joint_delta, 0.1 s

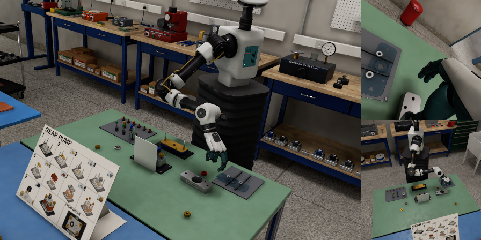R joints -15 49 117 33 -59 15, 394 -403 116, -1 -10 -99, 99 12 -2, 70, tips 15 4 124, 24 90 125, 6 89 126, -10 40 66, -22 39 59. Torso joints 451. Base. Camera 1380 -1227 905, -76 49 -43, 50 86 9

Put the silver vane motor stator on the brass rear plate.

R600477421667484185501t500500500i500500500m500500500r500500500l500500500 B500500500
